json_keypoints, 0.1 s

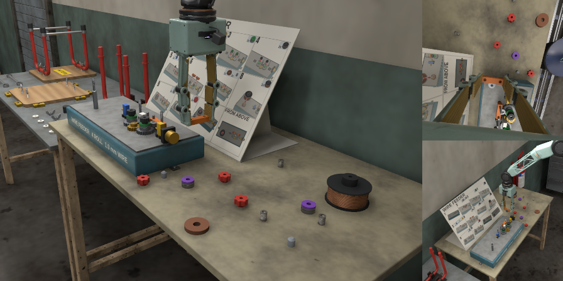R 905 176 968, 0 0 -100, -100 2 0, 63. Base. Camera 309 -644 1308, 57 73 -38, 79 -61 1
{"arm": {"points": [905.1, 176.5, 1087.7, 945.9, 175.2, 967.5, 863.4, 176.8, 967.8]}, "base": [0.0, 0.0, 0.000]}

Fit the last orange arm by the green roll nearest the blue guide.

{"arm": {"points": [900.7, 200.7, 1094.4, 936.5, 205.6, 974.3, 864.4, 194.7, 974.5]}}
